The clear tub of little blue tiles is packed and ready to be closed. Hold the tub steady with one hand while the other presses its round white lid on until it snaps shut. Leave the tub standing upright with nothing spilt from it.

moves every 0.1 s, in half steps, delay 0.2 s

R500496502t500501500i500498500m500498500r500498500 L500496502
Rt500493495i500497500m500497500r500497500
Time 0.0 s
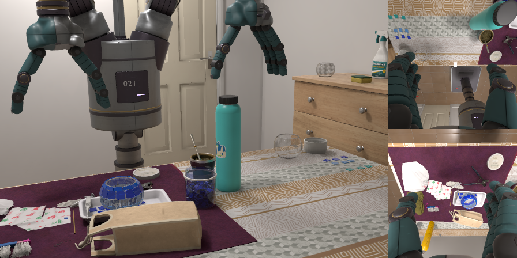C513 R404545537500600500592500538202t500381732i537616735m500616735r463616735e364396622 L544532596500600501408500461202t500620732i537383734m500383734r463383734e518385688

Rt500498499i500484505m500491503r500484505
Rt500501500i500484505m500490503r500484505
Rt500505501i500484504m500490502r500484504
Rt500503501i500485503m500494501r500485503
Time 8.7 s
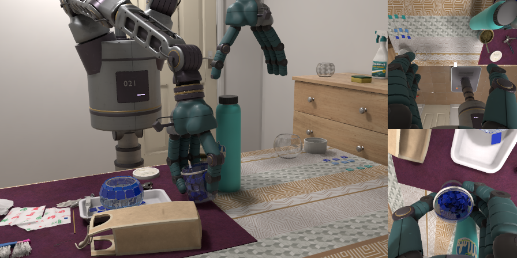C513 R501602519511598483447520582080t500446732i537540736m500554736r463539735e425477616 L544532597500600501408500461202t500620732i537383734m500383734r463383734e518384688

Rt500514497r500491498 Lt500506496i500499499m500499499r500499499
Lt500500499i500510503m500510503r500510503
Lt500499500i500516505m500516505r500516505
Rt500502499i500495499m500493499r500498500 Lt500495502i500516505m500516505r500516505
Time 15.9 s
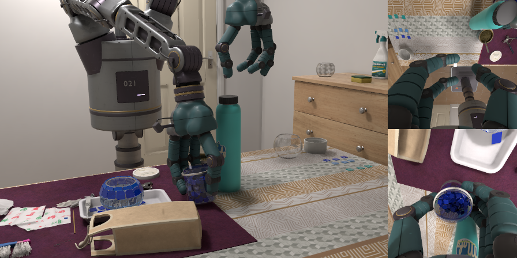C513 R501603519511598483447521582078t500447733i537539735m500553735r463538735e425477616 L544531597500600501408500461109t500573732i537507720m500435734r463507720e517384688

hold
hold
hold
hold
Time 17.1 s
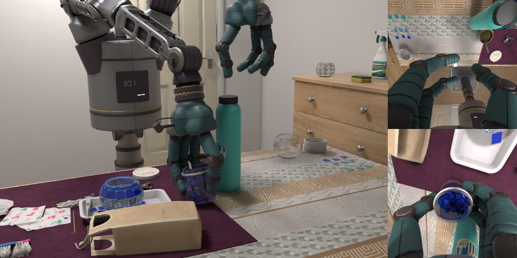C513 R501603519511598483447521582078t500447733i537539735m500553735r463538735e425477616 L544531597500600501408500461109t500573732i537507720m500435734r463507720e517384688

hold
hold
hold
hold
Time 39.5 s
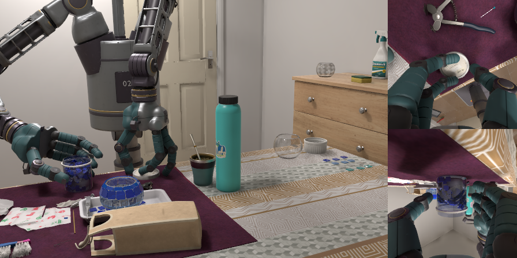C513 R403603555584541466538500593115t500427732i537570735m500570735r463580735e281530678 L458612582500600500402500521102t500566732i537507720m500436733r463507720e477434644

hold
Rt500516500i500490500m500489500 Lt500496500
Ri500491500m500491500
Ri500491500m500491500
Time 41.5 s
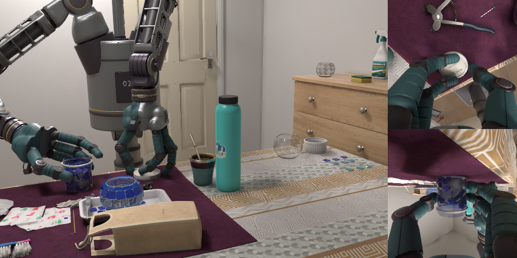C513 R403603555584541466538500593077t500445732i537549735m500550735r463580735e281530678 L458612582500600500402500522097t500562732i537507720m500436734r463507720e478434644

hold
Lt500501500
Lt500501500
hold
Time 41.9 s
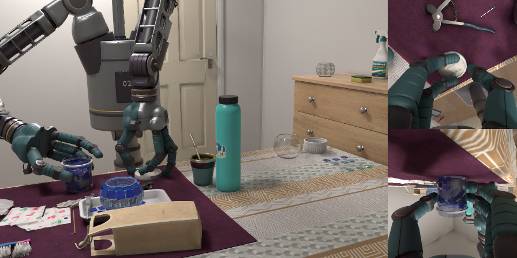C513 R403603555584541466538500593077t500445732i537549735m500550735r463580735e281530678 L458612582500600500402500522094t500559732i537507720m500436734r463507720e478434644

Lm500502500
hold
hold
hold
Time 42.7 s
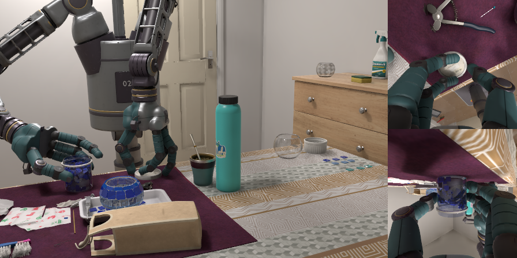C513 R403603555584541466538500593077t500445732i537549735m500550735r463580735e281530678 L458612582500600500402500522094t500559732i537507720m500437734r463507720e478434644

Lm500502500
hold
Lt500498500
hold
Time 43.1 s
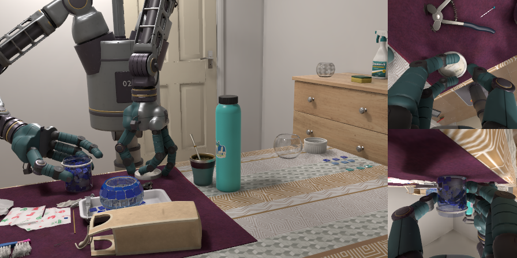C513 R403603555584541466538500593077t500445732i537549735m500550735r463580735e281530678 L458612582500600500402500522093t500559732i537507720m500438734r463507720e478434644

hold
hold
hold
hold
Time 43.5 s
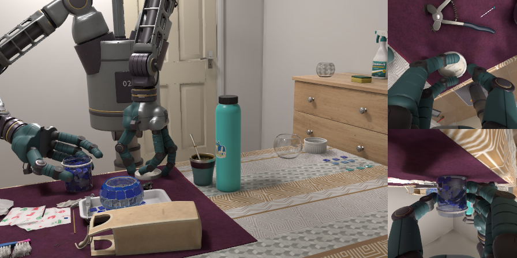C513 R403603555584541466538500593077t500445732i537549735m500550735r463580735e281530678 L458612582500600500402500522092t500558732i537507720m500438734r463507720e478434644

hold
hold
hold
hold
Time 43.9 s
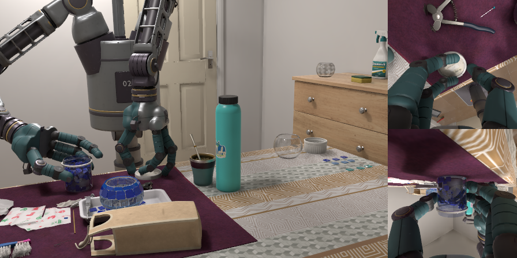C513 R403603555584541466538500593077t500445732i537549735m500550735r463580735e281530678 L458612582500600500402500522092t500558732i537507720m500438734r463507720e478434644

L502494504
L502490504
L500482502
L500474502m500502500
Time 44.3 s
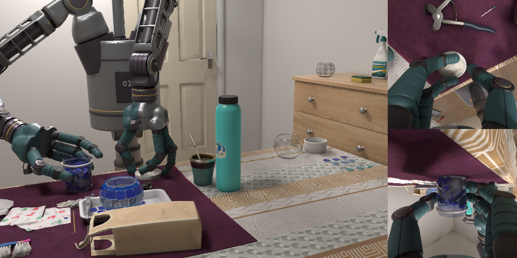C513 R403603555584541466538500593077t500445732i537549735m500550735r463580735e281530678 L458612582500600500402500522091t500558732i537507720m500439734r463507720e478433644

L500456500500498500500
L496440496500496500500
L482420484500492500500
L465410471502488500500m500501500
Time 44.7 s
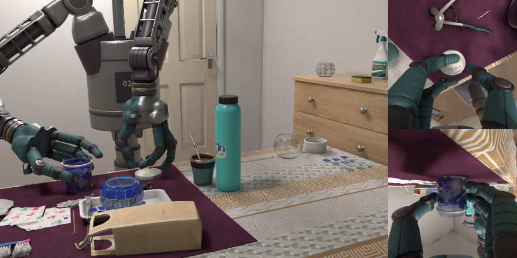C513 R403603555584541466538500593077t500445732i537550735m500550735r463580735e281530678 L458604581500600499402500520089t500558732i537507720m500440734r463507720e478427646

L446414459502484500500
L429424452502482500500e455496496
L417438452502480500500m500501500
L407448455502480500500
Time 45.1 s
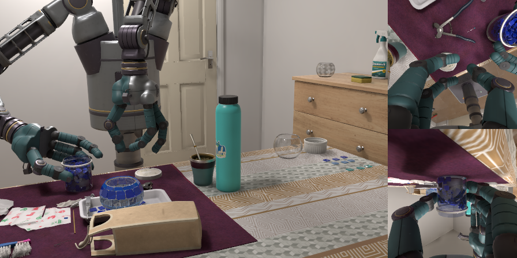C513 R403603555584541466538500593077t500445732i537549735m500550735r463580735e281530678 L447587573500600499400500509089t500558732i537507720m500441734r463507720e471419648

L400462459500480500500
L396472464498478500500m500501500
L399486471498480500500
L405494477498482500500
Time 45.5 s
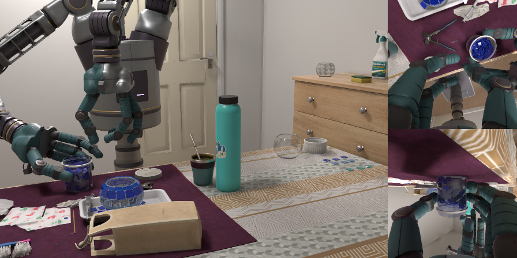C513 R403603555584541466538500593077t500445732i537549735m500550735r463580735e281530678 L427578564500600501400500493088t500558732i537507720m500441734r463507720e456422647

L420504481498484500500m500501500e447548491
R502496502 L436508486496486502500e459542492
L455516494496488502500e467534495
L470514497496490502500m500501500
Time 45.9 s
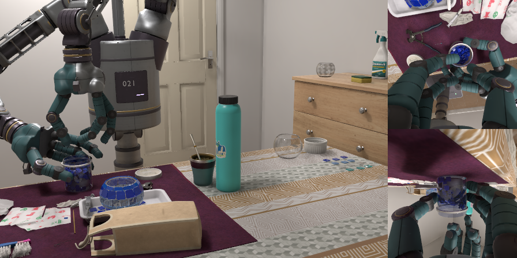C513 R403603555584541466538500593077t500445732i537550735m500550735r463580735e281530678 L410579559501600501402501481088t500558732i537507720m500442734r463507720e444430645

L486508499
L496500500
Lm500501500
hold
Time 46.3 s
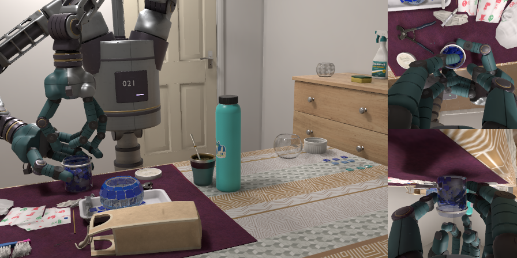C513 R403603555584541466538500593077t500445732i537549735m500550735r463580735e281530678 L405582558500600500403500476087t500558732i537507720m500442734r463507720e441433645

R500496502
Lm500501500
L502496504
hold
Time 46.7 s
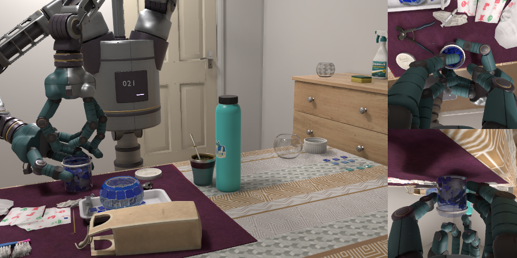C513 R403603555584541466538500593077t500445732i537549735m500550735r463580735e281530678 L405582558500600500403500476087t500558732i537507720m500443734r463507720e441432645

L502496504m500501500
hold
hold
Lm500501500
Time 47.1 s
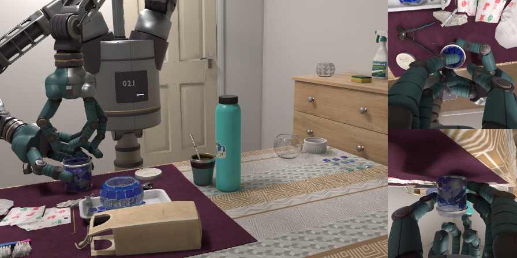C513 R403603555584541466538500593077t500445732i537549735m500550735r463580735e281530678 L405582558500600500403500476086t500558732i537507720m500444734r463507720e441432645

hold
hold
Lm500501500
hold
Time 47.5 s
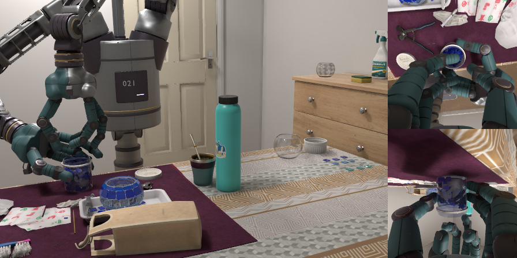C513 R403603555584541466538500593077t500445732i537549735m500550735r463580735e281530678 L405582558500600500403500476085t500558732i537507720m500444734r463507720e441432645

hold
Lm500501500
hold
hold
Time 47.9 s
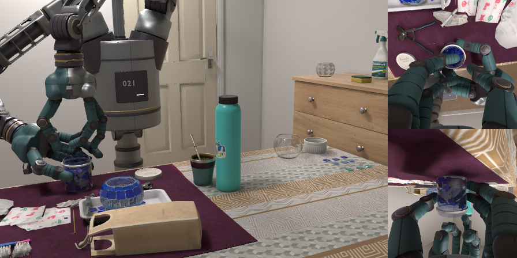C513 R403603555584541466538500593077t500445732i537549735m500550735r463580735e281530678 L405582558500600500403500476085t500558732i537507720m500445734r463507720e441432645

Lm500501500
hold
hold
Lm500501500
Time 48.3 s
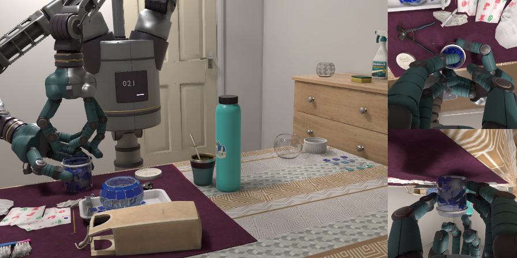C513 R403603555584541466538500593077t500445732i537549735m500550735r463580735e281530678 L405582558500600500403500476084t500558732i537507720m500445734r463507720e441432645

hold
hold
Lm500501500
hold
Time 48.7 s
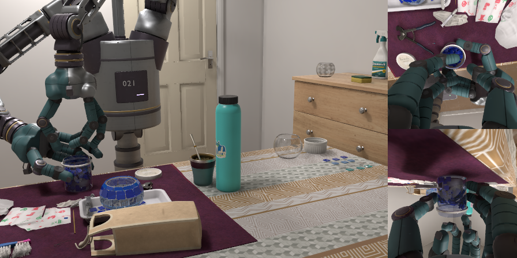C513 R403603555584541466538500593077t500445732i537549735m500550735r463580735e281530678 L405582558500600500403500476083t500558732i537507720m500446734r463507720e441432645

hold
Lm500501500
hold
hold
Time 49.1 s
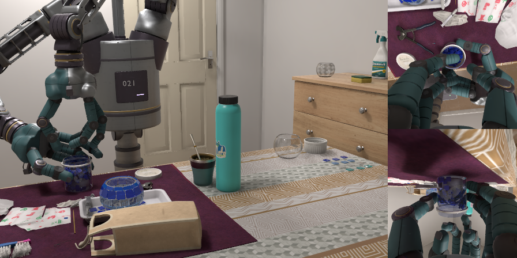C513 R403603555584541466538500593077t500445732i537549735m500550735r463580735e281530678 L405582558500600500403500476083t500558732i537507720m500447734r463507720e441432645

Lm500501500
hold
hold
Lm500501500
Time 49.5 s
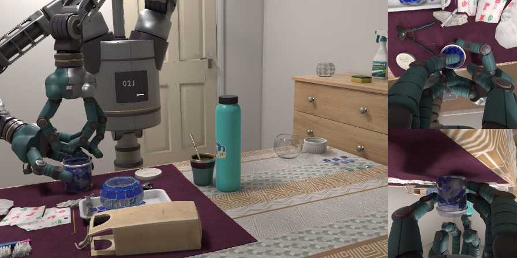C513 R403603555584541466538500593077t500445732i537549735m500550735r463580735e281530678 L405582558500600500403500476082t500558732i537507720m500447734r463507720e441432645

hold
hold
Lm500501500
hold
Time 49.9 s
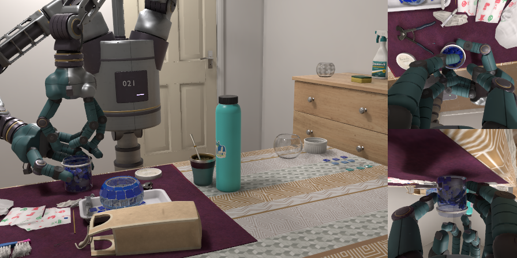C513 R403603555584541466538500593077t500445732i537549735m500550735r463580735e281530678 L405582558500600500403500476081t500558732i537507720m500448734r463507720e441432645

hold
Lm500501500
hold
hold
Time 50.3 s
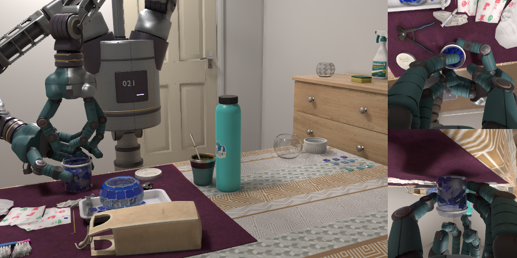C513 R403603555584541466538500593077t500445732i537549735m500550735r463580735e281530678 L405582558500600500403500476081t500558732i537507720m500449734r463507720e441432645

Lm500501500
hold
hold
Lm500501500
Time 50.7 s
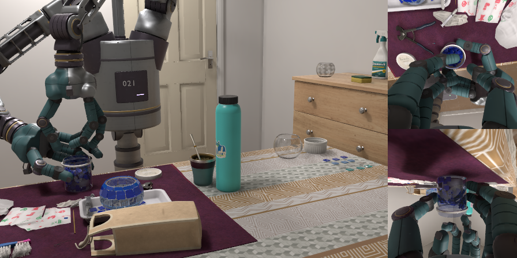C513 R403603555584541466538500593077t500445732i537549735m500550735r463580735e281530678 L405582558500600500403500476080t500558732i537507720m500449734r463507720e441432645

hold
hold
Lm500501500
hold
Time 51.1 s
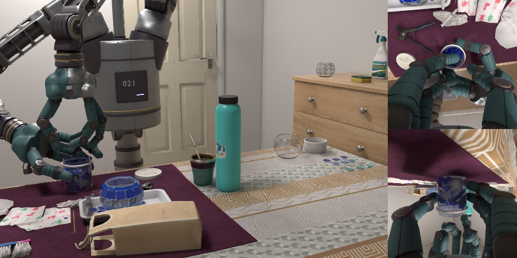C513 R403603555584541466538500593077t500445732i537549735m500550735r463580735e281530678 L405582558500600500403500476079t500558732i537507720m500450734r463507720e441432645

hold
Lm500501500
Lt500505500m500496500
hold
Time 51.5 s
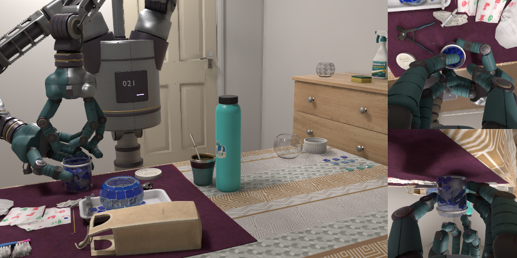C513 R403603555584541466538500593077t500445732i537549735m500550735r463580735e281530678 L405582558500600500403500476079t500558732i537507720m500451734r463507720e441432645

hold
Lt500505500m500496500
Lt500505500
Lt500505500m500497500
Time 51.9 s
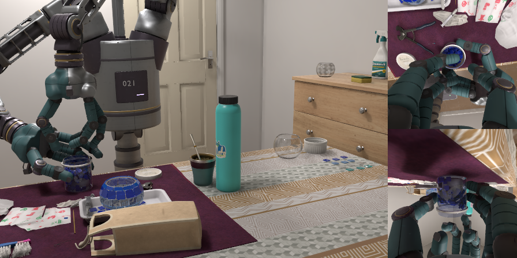C513 R403603555584541466538500593077t500445732i537549735m500550735r463580735e281530678 L405582558500600500403500476087t500562732i537507720m500447734r463507720e441432645

Lt500505500
Lt500504500
Lt500503500
hold
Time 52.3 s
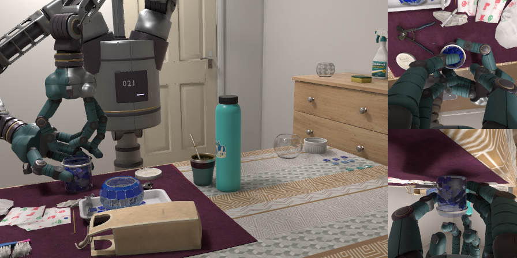C513 R403603555584541466538500593077t500445732i537549735m500550735r463580735e281530678 L405582558500600500403500476095t500568732i537507720m500444734r463507720e441432645

hold
L521488510500506500500
L546478516500512500500
L572476521500516500500
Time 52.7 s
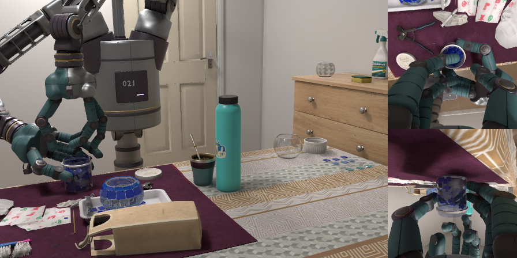C513 R403603555584541466538500593077t500445732i537549735m500550735r463580735e281530678 L407582559500600500402500478097t500569732i537507720m500444734r463507720e442431645

R502496502 L591484526500520500500
L599494531502520500500
L602500535502520500500
L600510537502520500500e575490503
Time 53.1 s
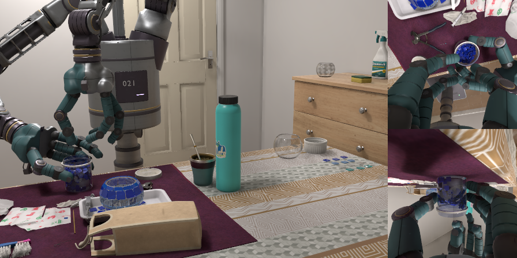C513 R403603555584541466538500593077t500445732i537549735m500550735r463580735e281530678 L424579563500600499400500492097t500569732i537507720m500444734r463507720e454422647

L598520539502520500500e572500501
L592534541502518500500e564508500
R500496502 L584546542502518498500e556516499
L574556543502516498500e546528494
